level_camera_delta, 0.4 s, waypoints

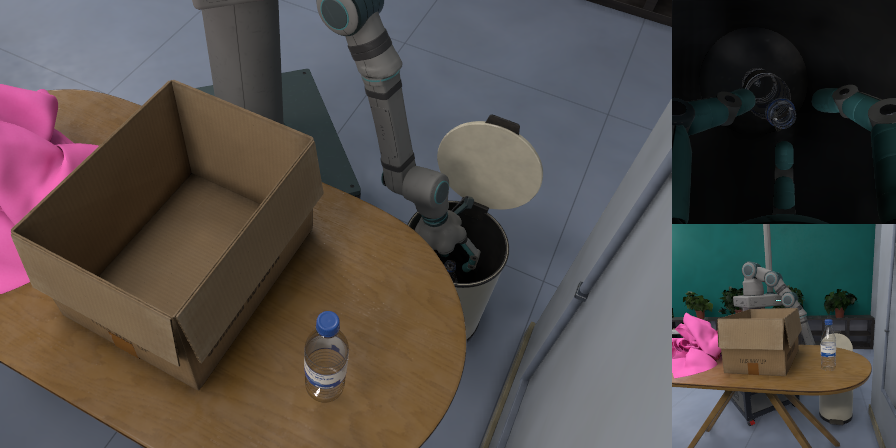R 331 1344 883, 33 94 -9, 15 -15 -98, 65, tips 0 -43 179, 36 21 179, -36 21 178. Camera 1582, 3 80 60, 100 -4 0

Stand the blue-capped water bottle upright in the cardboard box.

R500345501499503501541t500480500i518511500m482510500
